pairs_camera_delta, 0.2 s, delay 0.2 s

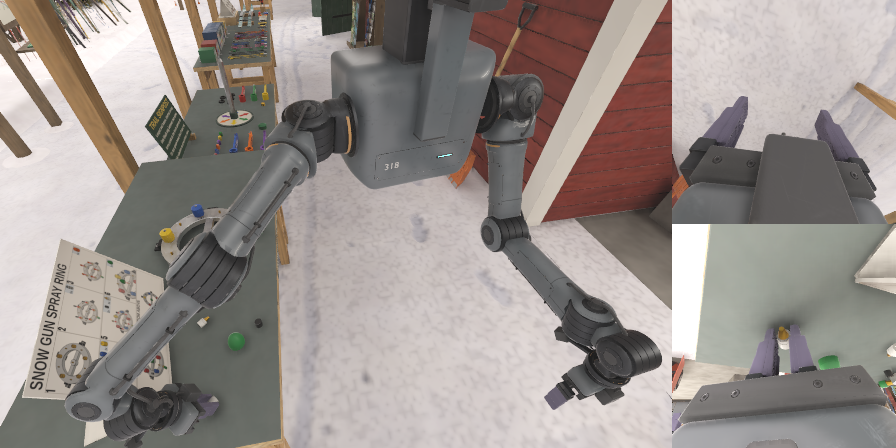R -302 426 742, 29 42 86, -79 -41 46, 19. L 533 384 712, 3 73 69, -96 21 -18, 94. Base. Camera 832, -3 -73 -69

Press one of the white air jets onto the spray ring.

R: position x=-4 y=-67 z=-24 rotation rx=+3.2 ry=+5.9 rz=+7.2 grip=-18 | L: position x=+0 y=+0 z=+0 | base forward=+0 left=+0 turn_left=+0.0
